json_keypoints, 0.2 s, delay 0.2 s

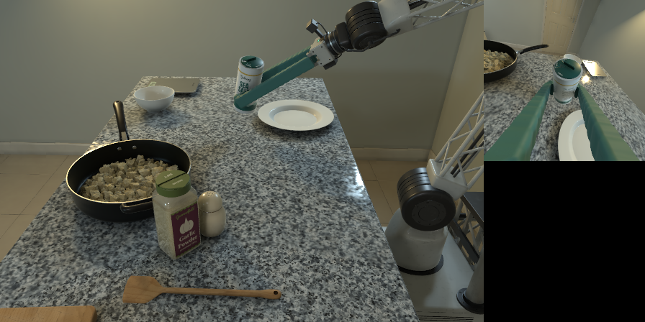R 605 -193 149, 73 -36 -57, -32 -93 18, 75. Camera 577 1019 608, 4 -86 -51, -100 -4 0
{"arm": {"points": [517.3, -149.0, 217.6, 620.5, -148.3, 140.0, 590.5, -236.9, 157.6]}}

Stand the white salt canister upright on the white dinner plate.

{"arm": {"points": [470.6, -173.1, 218.2, 566.4, -201.4, 140.5, 520.0, -266.6, 148.7]}}
